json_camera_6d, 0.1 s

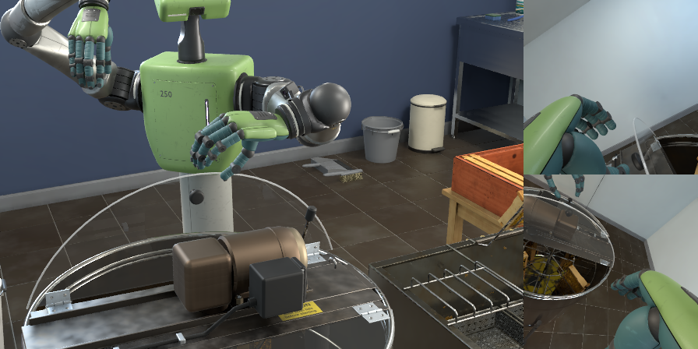R -326 -204 1470, 2 93 36, 1 36 -93, 96, tips 15 -12 123, 21 106 124, 4 106 125, -13 107 122, -28 104 102. L -83 -16 1203, -59 78 19, 72 42 55, 48, tips 15 -15 124, 21 -78 125, 4 -78 125, -12 -79 122, -27 -81 109. Camera 1737, -2 -93 -36
{"right": {"position": [-0.326, -0.204, 1.470], "rotation": [1.000, -0.025, 0.004, 0.013, 0.363, -0.932], "gripper": 0.096, "thumb": [0.015, -0.012, 0.123], "index": [0.021, 0.106, 0.124], "middle": [0.004, 0.106, 0.125], "ring": [-0.013, 0.107, 0.122], "little": [-0.028, 0.104, 0.102]}, "left": {"position": [-0.083, -0.016, 1.203], "rotation": [-0.348, -0.461, 0.817, 0.725, 0.420, 0.546], "gripper": 0.048, "thumb": [0.015, -0.015, 0.124], "index": [0.021, -0.078, 0.125], "middle": [0.004, -0.078, 0.125], "ring": [-0.012, -0.079, 0.122], "little": [-0.027, -0.081, 0.109]}}

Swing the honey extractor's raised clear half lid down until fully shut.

{"right": {"position": [-0.327, -0.204, 1.471], "rotation": [1.000, -0.026, 0.003, 0.012, 0.363, -0.932], "gripper": 0.096, "thumb": [0.015, -0.012, 0.123], "index": [0.021, 0.106, 0.124], "middle": [0.004, 0.106, 0.125], "ring": [-0.013, 0.107, 0.122], "little": [-0.028, 0.104, 0.102]}, "left": {"position": [-0.085, -0.010, 1.205], "rotation": [-0.349, -0.460, 0.816, 0.724, 0.420, 0.547], "gripper": 0.048, "thumb": [0.015, -0.016, 0.124], "index": [0.021, -0.078, 0.125], "middle": [0.004, -0.078, 0.125], "ring": [-0.012, -0.076, 0.122], "little": [-0.027, -0.078, 0.109]}}
